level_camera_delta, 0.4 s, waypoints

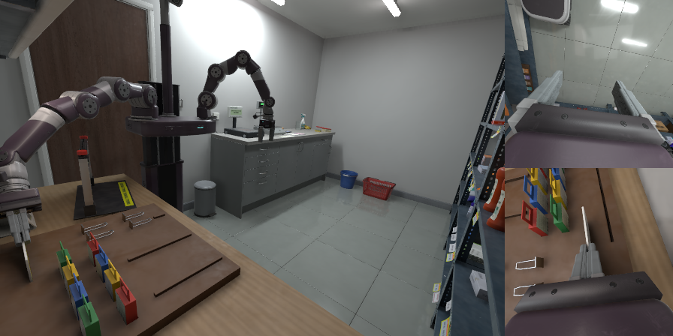R -534 356 480, 52 71 -48, -68 -1 -73, 3. L 98 212 1390, 0 100 0, 67 0 74, 94. Base. Camera 438, 2 28 96, 100 -7 0

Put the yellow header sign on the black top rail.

R502414506498499503497 L500500500500500500500 B500500500
